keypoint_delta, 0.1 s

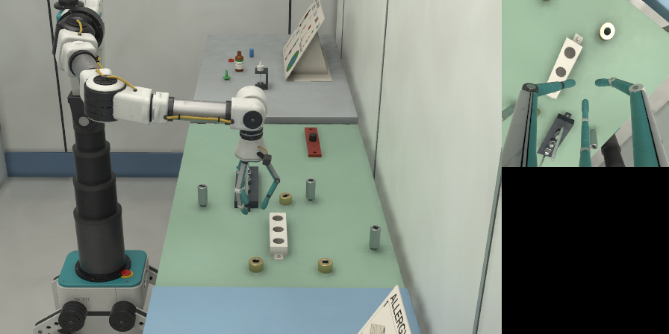R 1 998 1798, 0 100 1, -100 0 2, 46, tips 0 -30 199, 26 15 199, -25 14 199. Base. Camera 1109, 0 44 90, 100 0 0

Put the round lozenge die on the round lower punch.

R505526431505499499496500498t500499500i500500500m500500500 B500500500
